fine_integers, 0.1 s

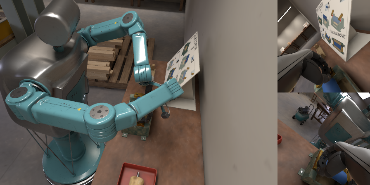R 506 -92 115, 0 0 -100, -99 13 0, 25, tips 15 27 124, 24 66 125, 6 67 125. L 506 83 115, -1 0 -100, -1 -100 0, 24, tips 15 -28 124, 24 -67 126, 6 -68 125. Base. Camera 581 -613 767, -13 72 -68, 98 19 2
50641,-9217,11514,20689,-23613,44,2472,1501,2660,12427,2380,6601,12532,620,6664,12510,50590,8305,11525,31376,-89,-83,2432,1542,-2797,12420,2402,-6684,12552,598,-6773,12534,0,0,0

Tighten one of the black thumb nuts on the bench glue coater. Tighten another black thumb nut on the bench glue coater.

50579,-9255,11512,17900,-25797,102,795,1650,3953,12081,2282,5835,12348,620,5939,12278,50568,8294,11563,31167,-3728,-90,653,1698,-4584,11814,2300,-5816,12258,598,-5996,12129,3,-5,-1
